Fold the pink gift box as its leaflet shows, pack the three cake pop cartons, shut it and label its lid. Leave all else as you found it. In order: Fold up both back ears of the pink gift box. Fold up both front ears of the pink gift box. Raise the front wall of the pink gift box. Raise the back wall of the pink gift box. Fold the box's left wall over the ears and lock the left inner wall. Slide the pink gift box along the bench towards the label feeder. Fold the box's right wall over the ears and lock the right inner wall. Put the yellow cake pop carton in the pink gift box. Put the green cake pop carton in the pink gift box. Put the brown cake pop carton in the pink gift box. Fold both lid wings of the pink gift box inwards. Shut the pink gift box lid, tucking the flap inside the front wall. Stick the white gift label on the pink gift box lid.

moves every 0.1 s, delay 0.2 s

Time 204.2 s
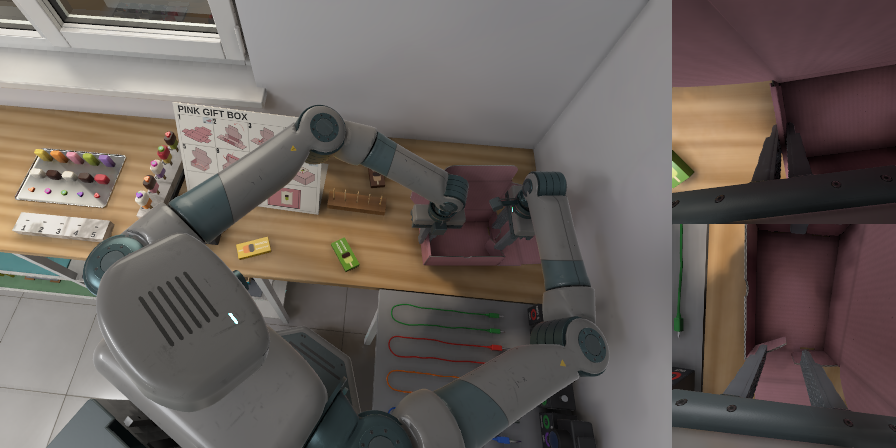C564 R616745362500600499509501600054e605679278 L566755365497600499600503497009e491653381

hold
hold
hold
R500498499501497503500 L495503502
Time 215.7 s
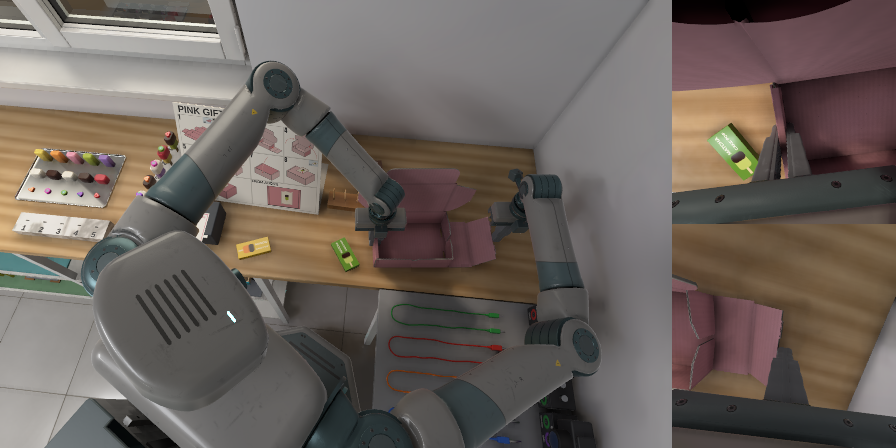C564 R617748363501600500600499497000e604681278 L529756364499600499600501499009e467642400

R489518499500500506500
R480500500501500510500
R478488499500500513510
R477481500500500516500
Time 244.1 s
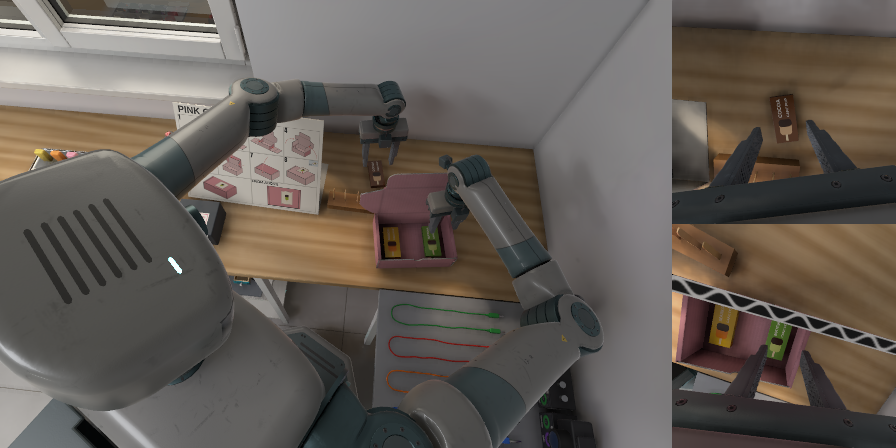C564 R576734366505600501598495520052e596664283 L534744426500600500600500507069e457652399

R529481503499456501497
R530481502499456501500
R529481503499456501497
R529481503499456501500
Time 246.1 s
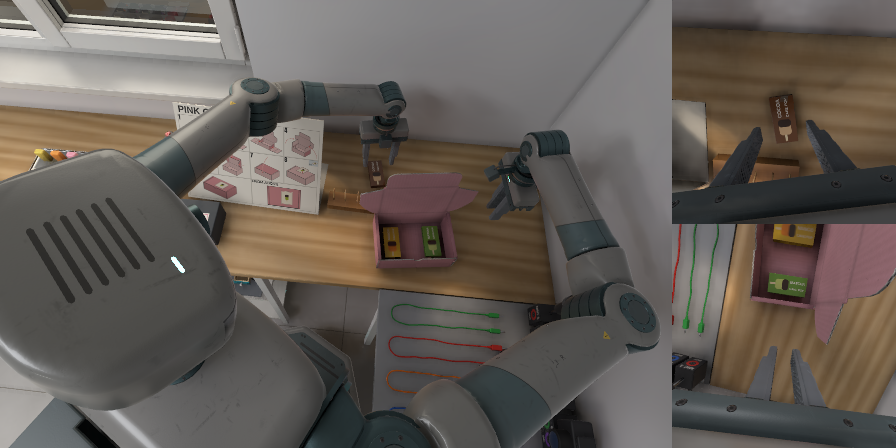C564 R603717368499600499500501600022e604645283 L535744426500600500600500507069e457652399

R499498499500500500497
hold
R499498499500500499497
hold
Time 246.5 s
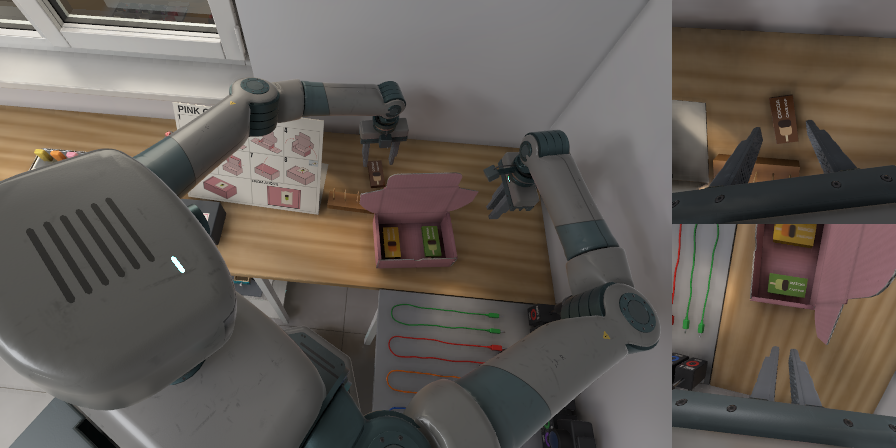C564 R603717368499600499500501600016e604645283 L534744427500600500600500507069e457652399

R499499499500500500497
hold
R499499500501500500497
Re499497504
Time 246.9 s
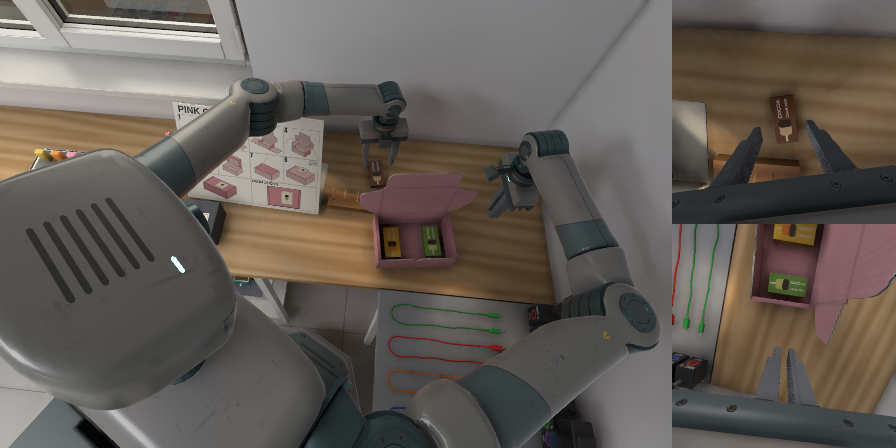C564 R603717368500600499500501600010e604645283 L534744427500600500600500507069e457652399

R498499499500500500497 L499505499500500500497
R498498499500500500500 L499523498500501500500
R499499499 L499537497
L499541497
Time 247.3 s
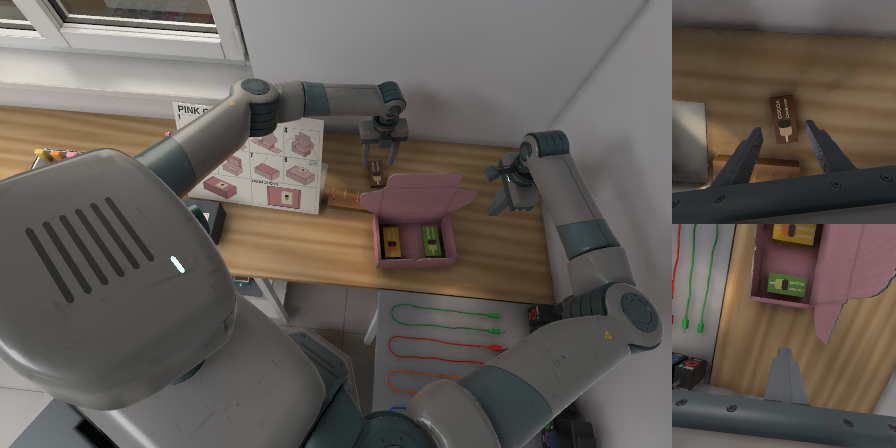C564 R603717368500600500499500600000e604644283 L534745427500600500600500507066e457652399

L499533499501500499497
L499523499
L498513499501500499497
hold
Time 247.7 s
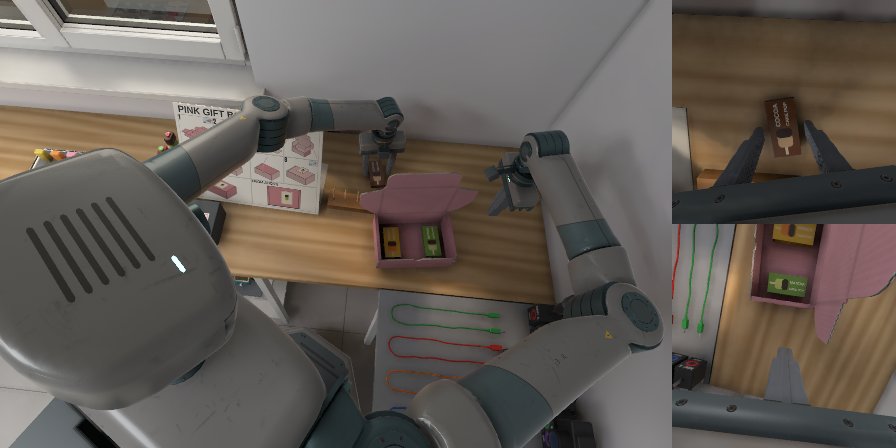C564 R603718368499600500499500600000e604644283 L535758426500600500600500506063e461659394

hold
hold
L499499499500500500497
L498499499500500500496
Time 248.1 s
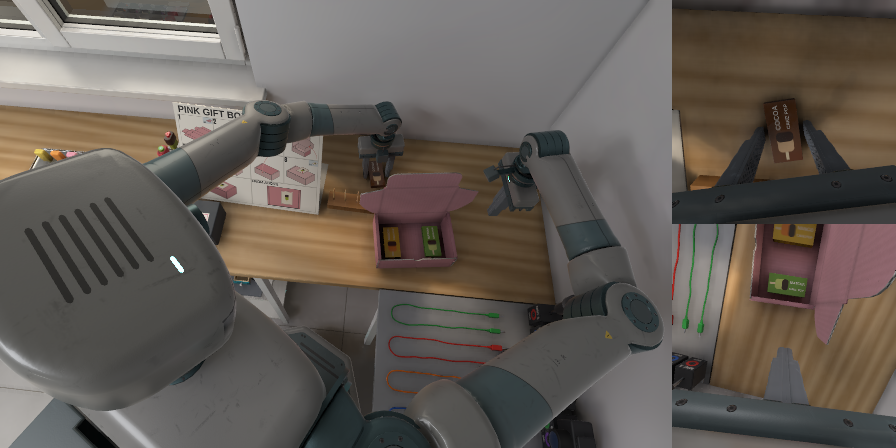C564 R603717368500600500499500600000e604644283 L535760426500600500600500506060e461662393

L498499499500500500497
hold
L498498499500500500497
L499498499
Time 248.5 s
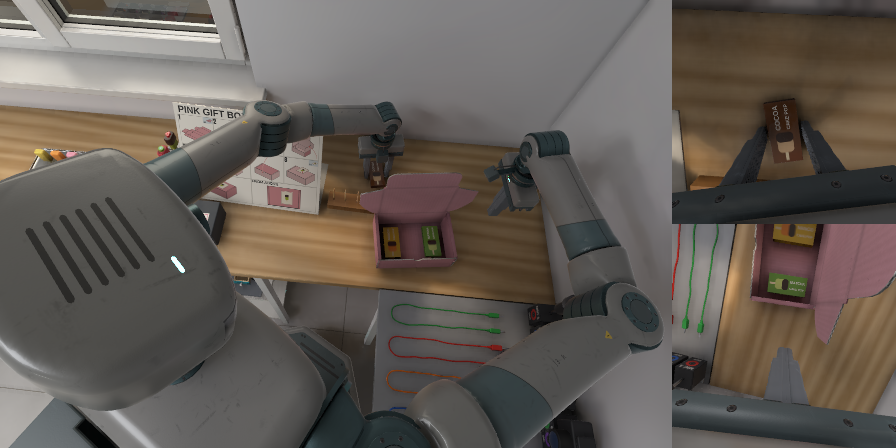C564 R603718368500600500499500600000e604644283 L534761426500600500600500506054e462662393

L499498499500500500497
hold
L499499499500500500497
hold
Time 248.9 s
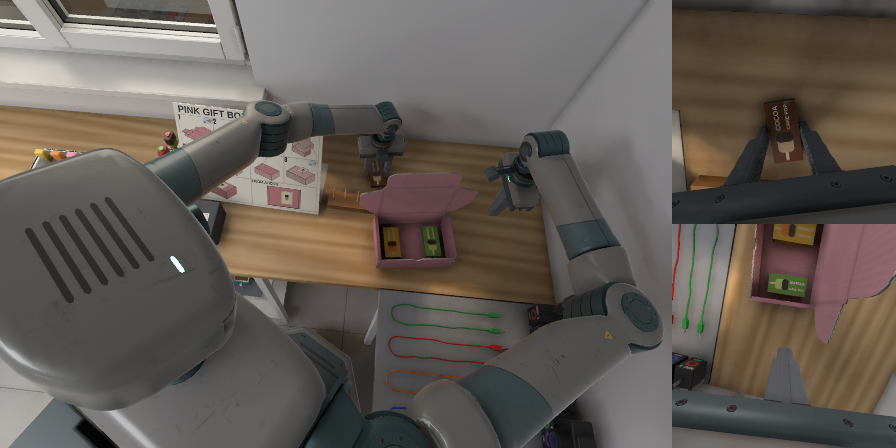C564 R603718368500600500499500600000e604644283 L535761426500600500600500506048e462662393

L498499499500500500497
hold
L498490499
L498468499e492482513
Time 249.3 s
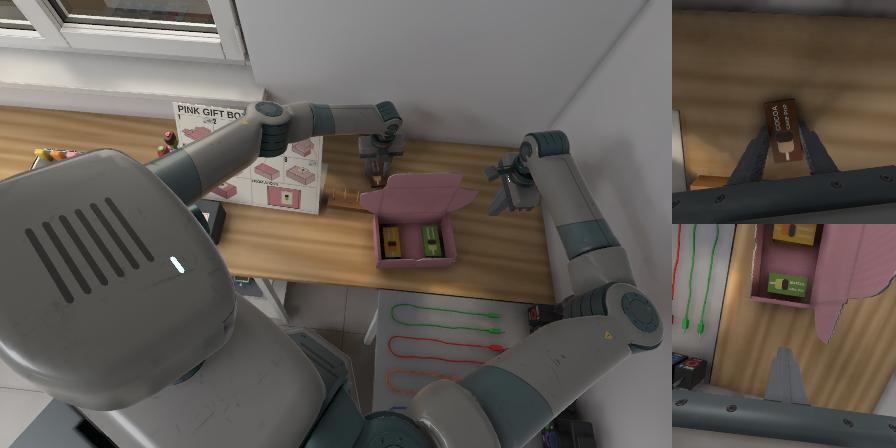C564 R603718368500600500499500600000e604644283 L535761426500600500600500506045e462662392

L499446499e485470520
L497432498e481463523
L494429494e481464521
L488431487e476464521
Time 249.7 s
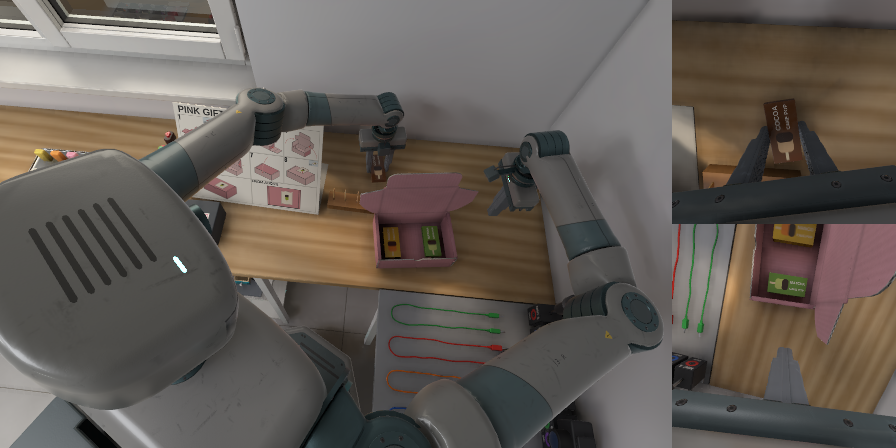C564 R603718368499600500499500600000e604644283 L535750426500600500600500506044e459657397

L482436478
L474443468500501500500
L468450460
L463455455499501500500
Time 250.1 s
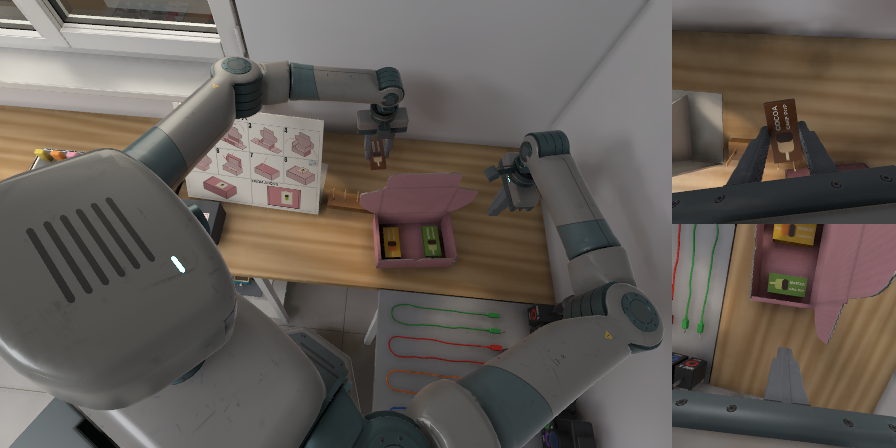C564 R603718368499600500499500600000e604644283 L531727422500600501600500506044e449644405

L463459452e465482511
L466463448499501501500e473483508
L471469442499501501500e483486505
L479477436e494492502
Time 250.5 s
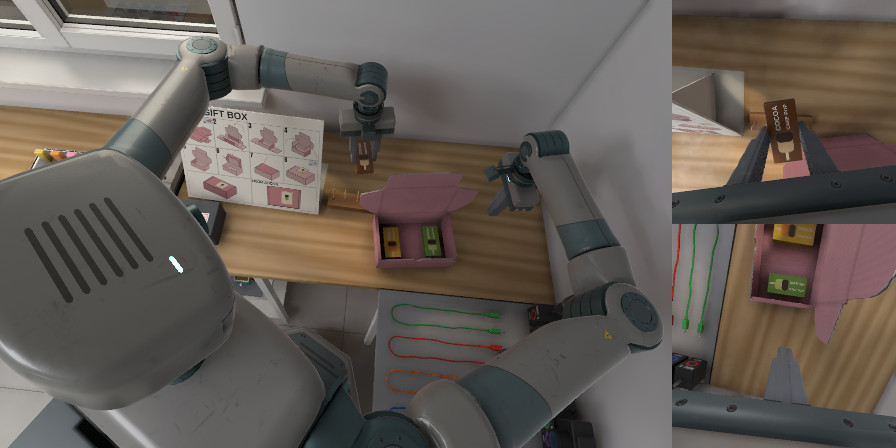C564 R603717368500600500499500600000e604644283 L519712407501600501600499505044e435637411

L488485432499501501500e508498499
L496492429e519502497
L505500430499501501500
L517508434
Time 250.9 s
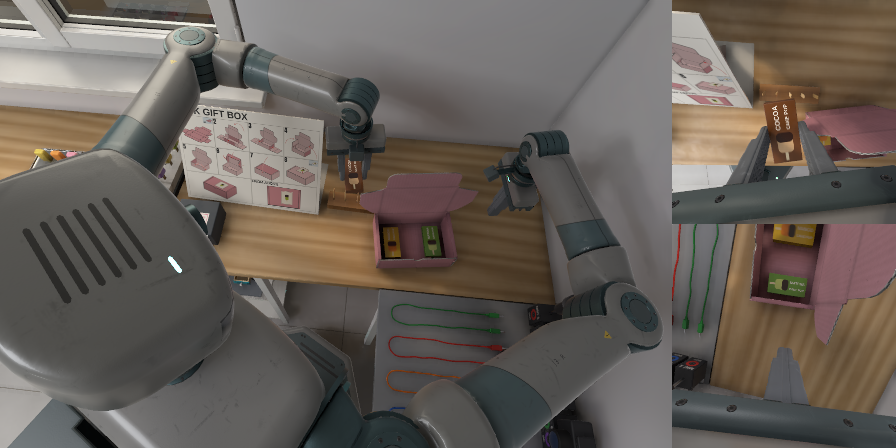C564 R603717368500600500499500600000e604644283 L512704386501600501600499504044e430633413

L529516446499502500500
L543525464
L552531482
L557535495499501500500
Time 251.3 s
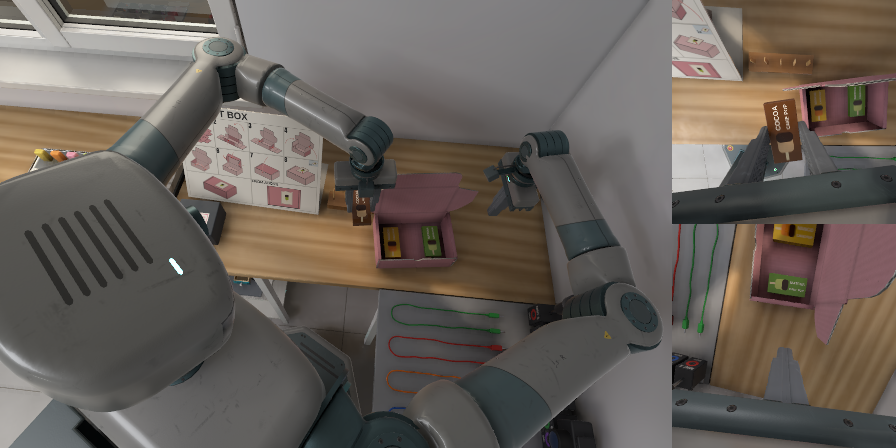C564 R603717368500600500499500600000e604644283 L518708366500600501600500503044e443636409

L558536502e547519474
L558538504e546518472
L556540506
L553545507501501498500
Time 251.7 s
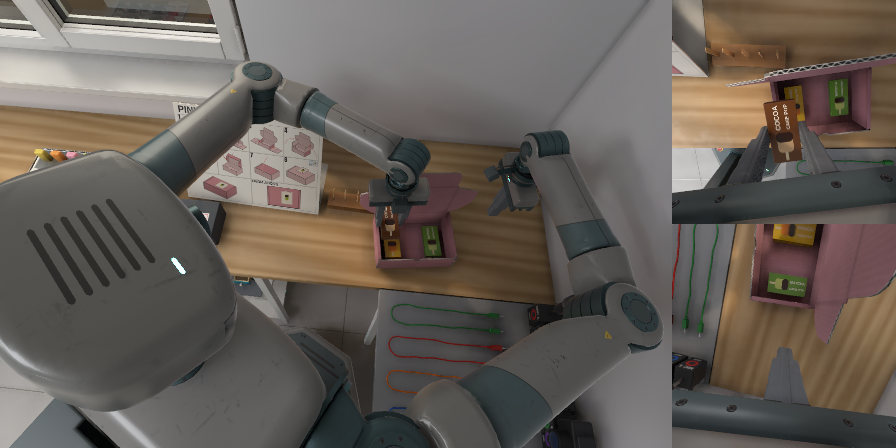C564 R603718368500600500499500600000e604644283 L537720363499600500600501502044e460643401

L543542508
L526528506
hold
hold
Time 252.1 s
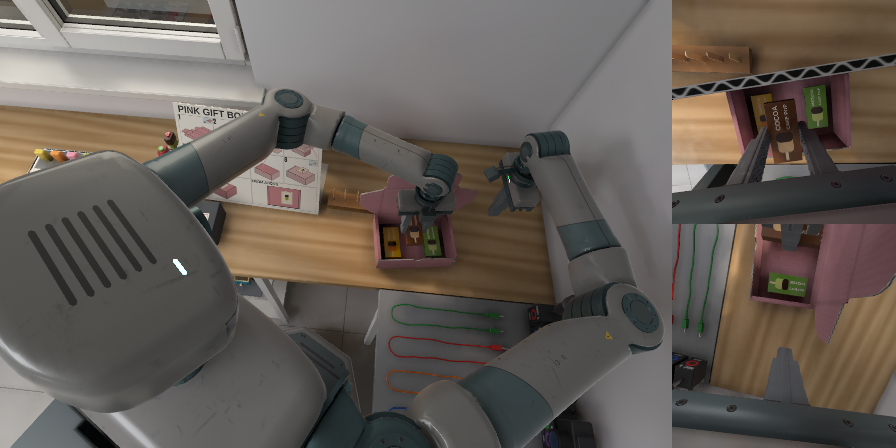C564 R603718368500600500499500600000e604644283 L555734364499600500600501501044e474650390

L499500501500500499500
hold
L499499500
L499500499
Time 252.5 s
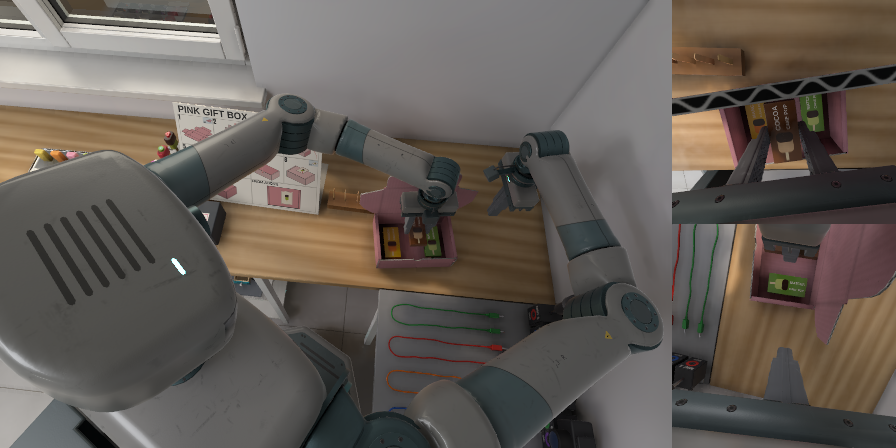C564 R603717368500600500499500600000e604644283 L556736365500600500600500501044e476652388

L499513499
L500531499
L500545499e507524484
L500550499e507527481
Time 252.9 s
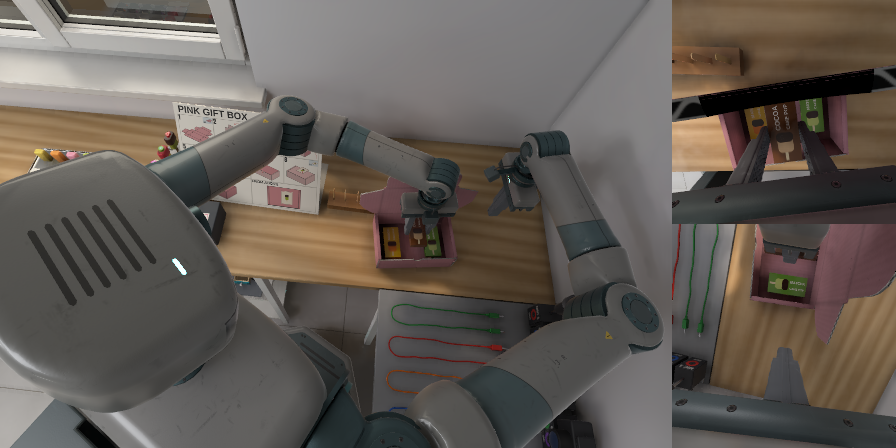C564 R603718368499600500499500600000e604644283 L557739365500600500600500501044e476653387

L500544499e506522483
L499533499
L499521500
L499512499
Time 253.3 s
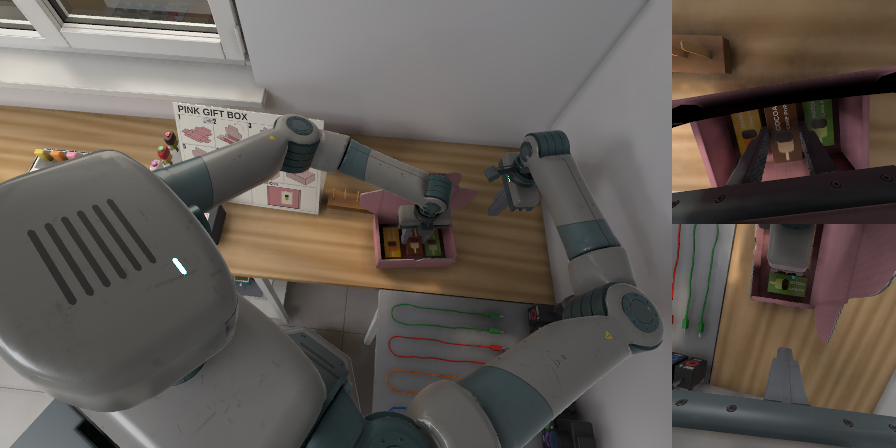C564 R603718368500600500499500600000e604644283 L557755365500600500600500501044e477661382

L499506499
L499503499500500500507
hold
hold
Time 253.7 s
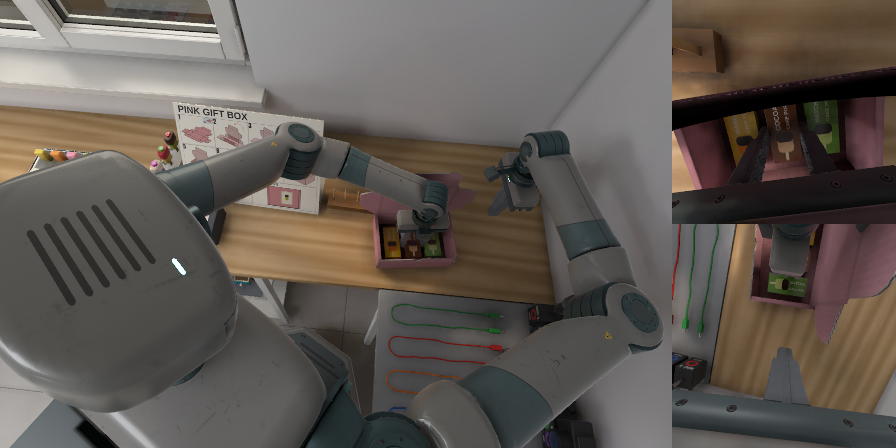C564 R603718368500600500499500600000e604644283 L557759364500600500600500501044e478664380

L498499500
hold
L498495500
L498490500
L499474500
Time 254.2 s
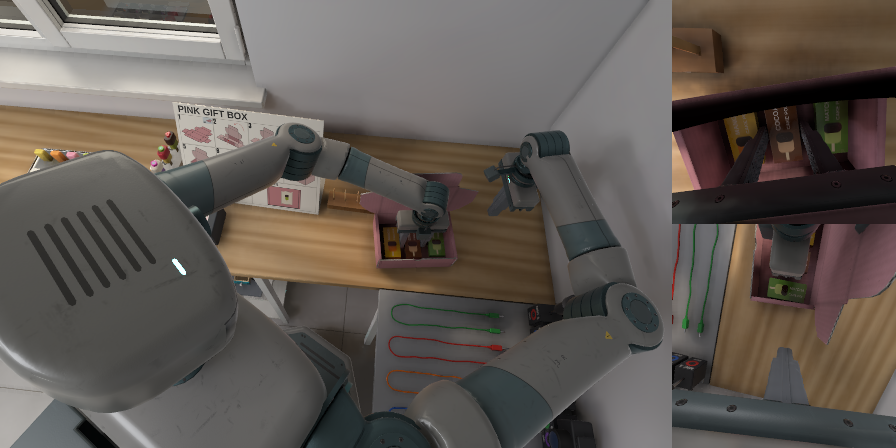C564 R603718368500600500499500600000e604644283 L557760364500600500600500501051e478664379

L499457499
L499443499e499470517
L497439500500501500500e500467517
L486448500500512500500e492471520
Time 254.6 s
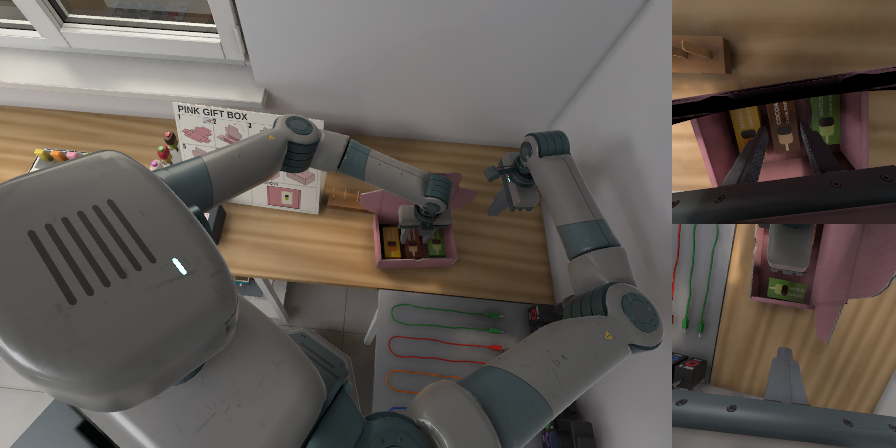C564 R603718368499600500499500600000e604644283 L557750364500600500600500501051e477661382

L472463500500526500500e480477524
L459475501500537500500
L454480501500542501497
R498498500 L453480500499543501500
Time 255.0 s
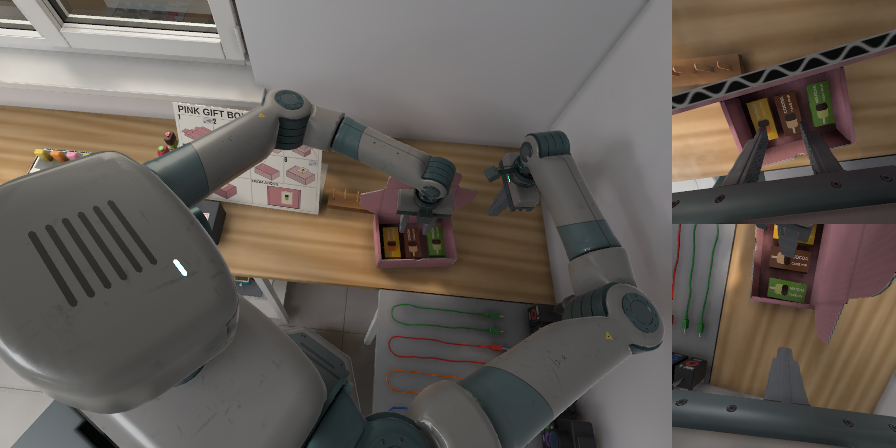C564 R603718368499600500499500600000e604644283 L552734365501600501599499483051e474651390

L453481500499544501500
L453481500500544501497e466480522
L453482500500544501500e467479520
L453481500500544501497e467480518
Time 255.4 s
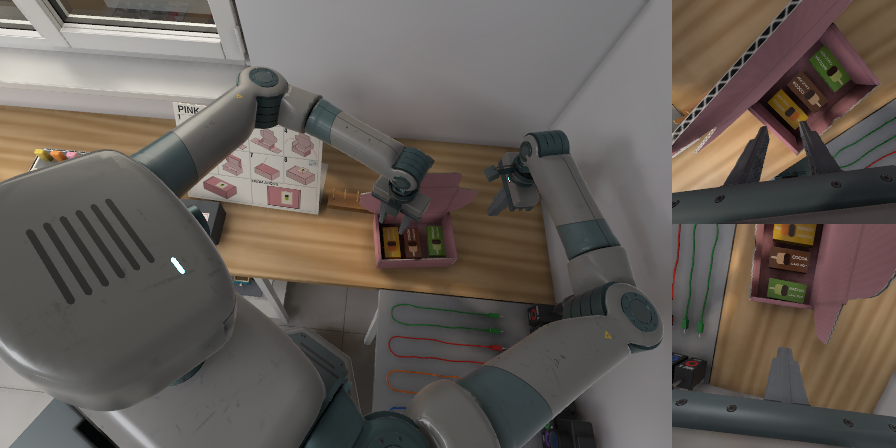C564 R603717368499600500499500600000e604644283 L537727366501600500578500437045e462645399

L453482500500544501500e466480517
L453481500500544501497
L454482500499543501500
L465486500499532501497
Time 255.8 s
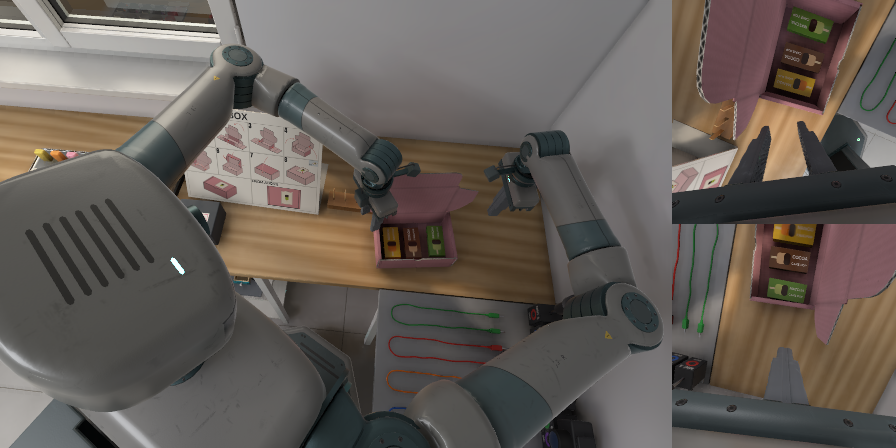C564 R603718368499600500499500600000e604644283 L521721366501600501535500407039e450638406

L480492500500518501500
L492497499500507501497
L498499499
L499499499500500500497
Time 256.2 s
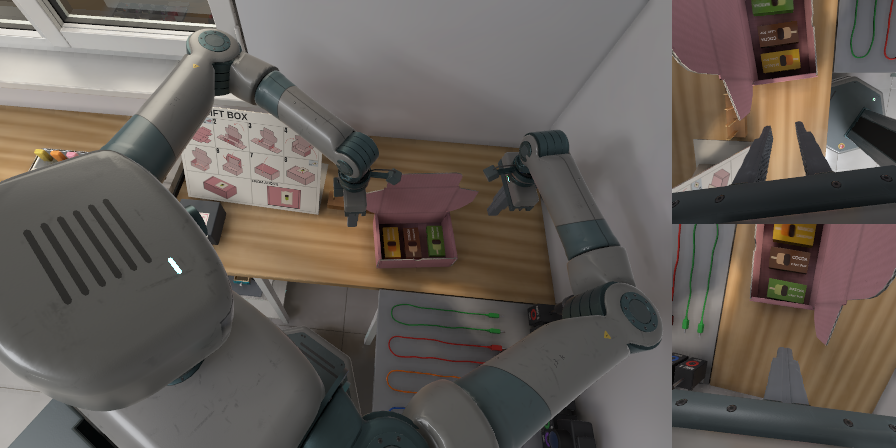C564 R603717368500600500499500600000e604644283 L511717367500600500502500400033e440633410

hold
L499499499500500500497
hold
L499499499500500500497
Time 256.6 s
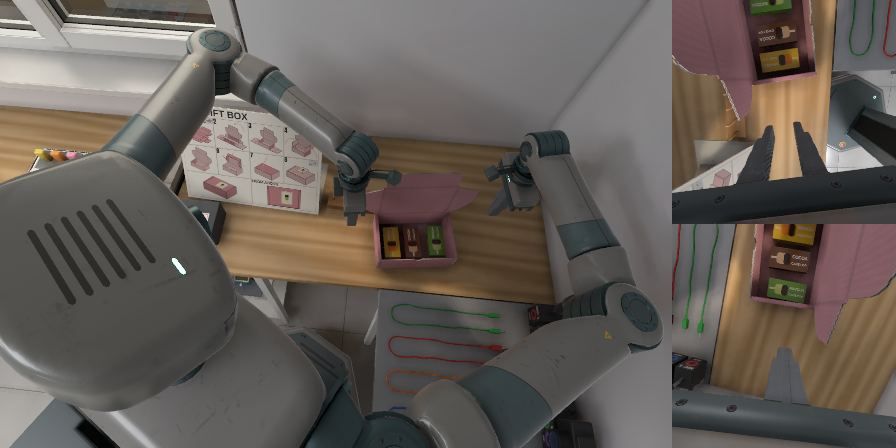C564 R603717368500600500499500600000e604644283 L511717367500600500501500400027e440632411

hold
L499499500500500500497
hold
L499500500500500500497
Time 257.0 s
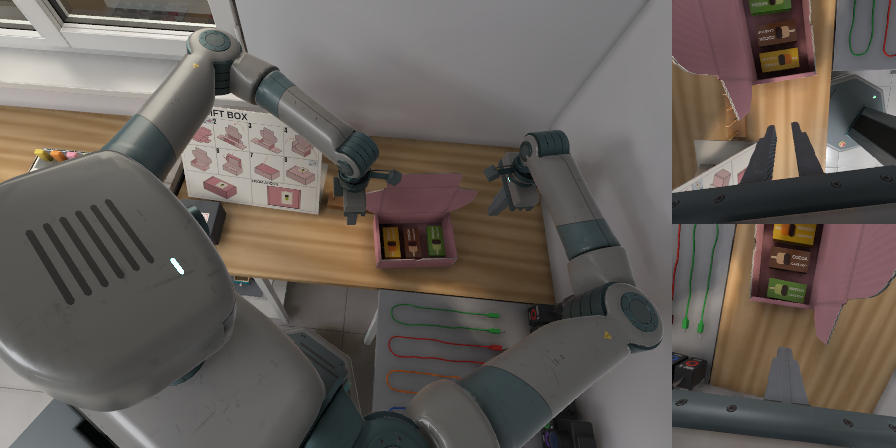C564 R603717368500600500499500600000e604644283 L511717367500600500501500400021e440632410

hold
L499500499500500500497
L499499499
L499499499500500500497
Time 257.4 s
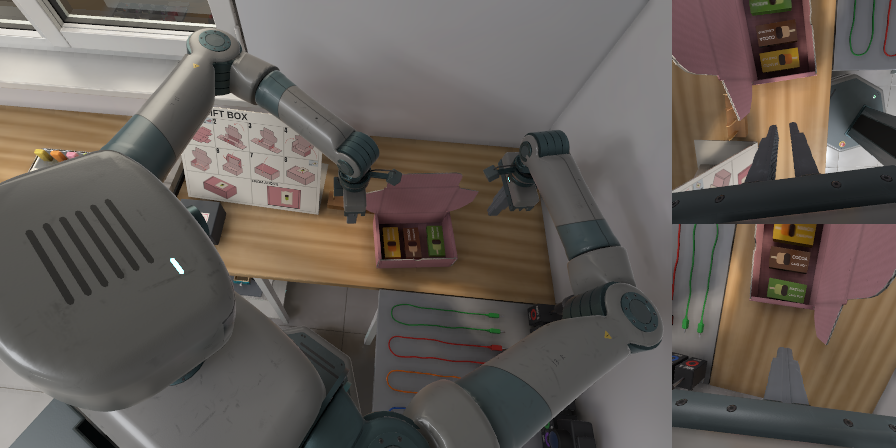C564 R603717368500600500499500600000e604644283 L511717367500600500501500400015e440632410

hold
L499499499500500500497
hold
L499499499500500500497
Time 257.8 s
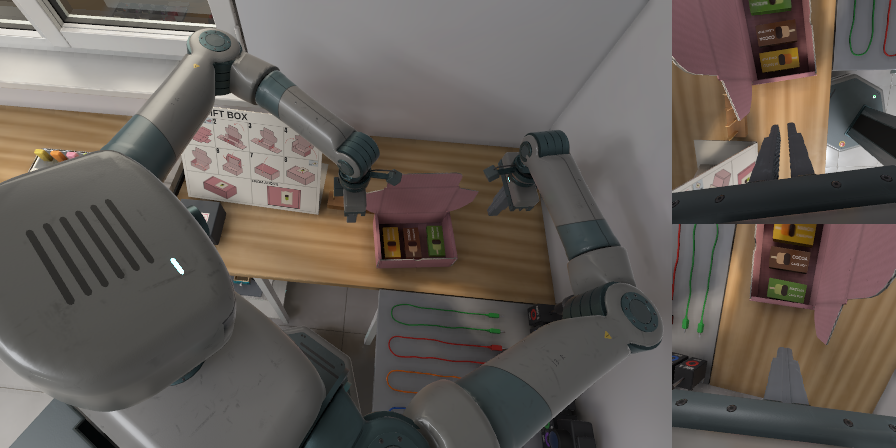C564 R603717368500600500499500600000e604644283 L511717367500600500501500400009e440632410

hold
R493502498501500500500 L503503498500500498495
R476513495505500500500 L514517493500500493500
R459524493509500500500 L525531487501500489500
